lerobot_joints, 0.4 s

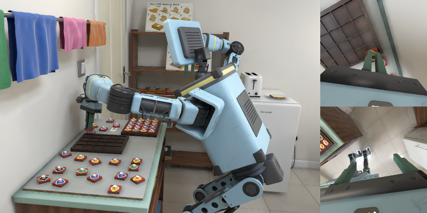R joints 38 129 33 120 144 -96 44, 311 -300 1133, 0 0 -100, 0 -100 0, 110. L joints 141 48 -104 87 93 -95 112, 583 351 933, 4 17 -98, 97 -25 0, 11. Torso joints 324. Base. Camera -266 1342 1392, 41 -87 -27, -90 -43 3
{"right_j1.pos": 38.0, "right_j2.pos": 129.4, "right_j3.pos": 33.4, "right_j4.pos": 120.5, "right_j5.pos": 143.6, "right_j6.pos": -96.4, "right_j7.pos": 44.2, "right_grip.pos": 100, "left_j1.pos": 141.1, "left_j2.pos": 47.8, "left_j3.pos": -103.9, "left_j4.pos": 86.5, "left_j5.pos": 93.1, "left_j6.pos": -94.7, "left_j7.pos": 112.1, "left_grip.pos": 10, "t1.pos": 324.2, "forward.pos": 0.0, "left.pos": 0.0, "turn_left.pos": 0.0}

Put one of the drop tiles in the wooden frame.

{"right_j1.pos": 38.0, "right_j2.pos": 129.5, "right_j3.pos": 33.5, "right_j4.pos": 120.5, "right_j5.pos": 143.6, "right_j6.pos": -96.4, "right_j7.pos": 44.2, "right_grip.pos": 100, "left_j1.pos": 139.8, "left_j2.pos": 48.8, "left_j3.pos": -104.0, "left_j4.pos": 86.0, "left_j5.pos": 92.3, "left_j6.pos": -94.0, "left_j7.pos": 114.0, "left_grip.pos": 0, "t1.pos": 324.2, "forward.pos": -0.1, "left.pos": 0.2, "turn_left.pos": 0.0}
